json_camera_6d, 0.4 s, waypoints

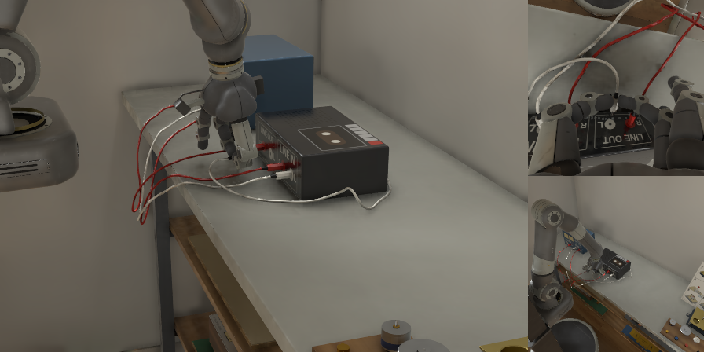R -52 -32 1619, 7 84 54, -41 -47 78, 5, tips 0 -16 157, 30 95 176, 0 12 159, -30 94 176. Base. Camera 571, -1 -94 -35
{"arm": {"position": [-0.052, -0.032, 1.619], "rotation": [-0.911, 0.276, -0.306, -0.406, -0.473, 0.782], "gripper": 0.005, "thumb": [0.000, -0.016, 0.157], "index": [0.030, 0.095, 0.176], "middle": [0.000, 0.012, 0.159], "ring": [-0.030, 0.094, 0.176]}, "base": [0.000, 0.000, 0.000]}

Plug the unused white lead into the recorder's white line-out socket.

{"arm": {"position": [-0.026, -0.033, 1.629], "rotation": [-0.911, 0.275, -0.307, -0.406, -0.471, 0.783], "gripper": 0.000, "thumb": [0.000, -0.007, 0.152], "index": [0.030, 0.096, 0.176], "middle": [0.000, -0.002, 0.151], "ring": [-0.030, 0.094, 0.176]}, "base": [0.000, 0.000, 0.000]}
